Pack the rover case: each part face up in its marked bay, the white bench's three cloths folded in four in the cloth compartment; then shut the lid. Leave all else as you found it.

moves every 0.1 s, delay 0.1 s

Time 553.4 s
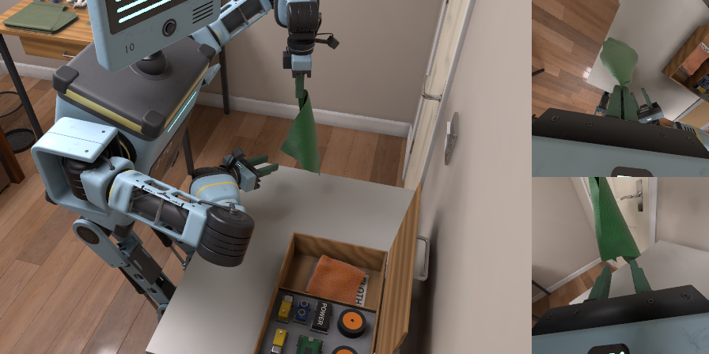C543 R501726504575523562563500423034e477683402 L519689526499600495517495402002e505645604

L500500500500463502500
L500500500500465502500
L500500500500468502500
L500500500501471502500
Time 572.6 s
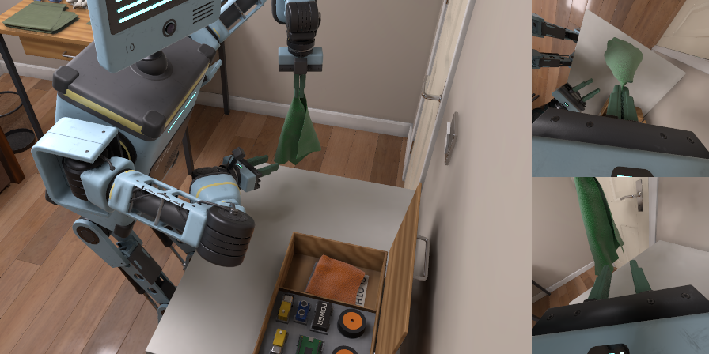C543 R501726504575523562563500423034e477683402 L519688526499600495600501498002e501637604

hold
hold
hold
hold
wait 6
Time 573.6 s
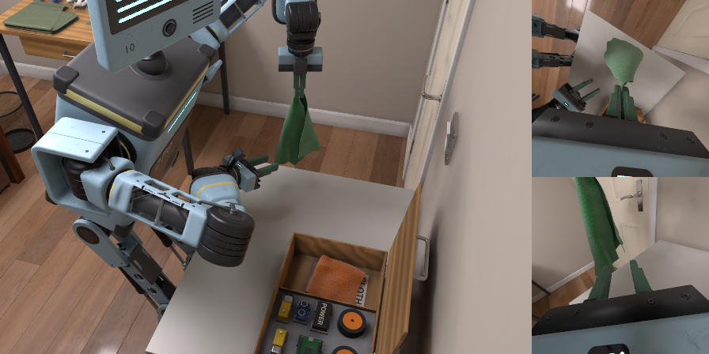C543 R501726504575523562563500423034e477683402 L519688526499600495600501498002e501637604

hold
hold
hold
hold
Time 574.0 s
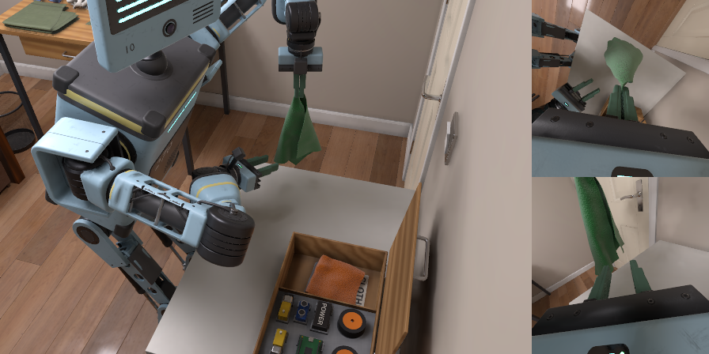C543 R501726504575523562563500423034e477683402 L519688526499600495600501498002e501637604

hold
hold
hold
hold
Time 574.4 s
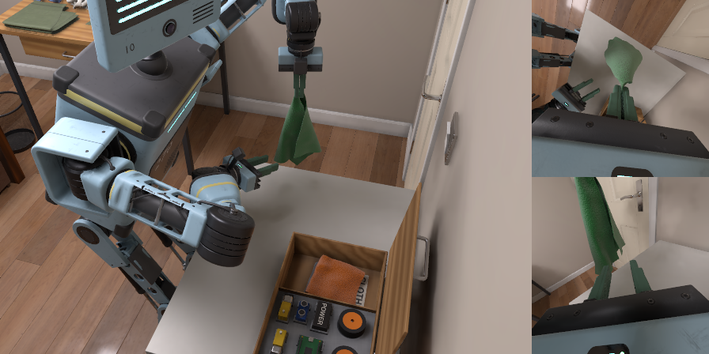C543 R501726504575523562563500423034e477683402 L519688526499600495600501498002e501637604

hold
hold
hold
hold
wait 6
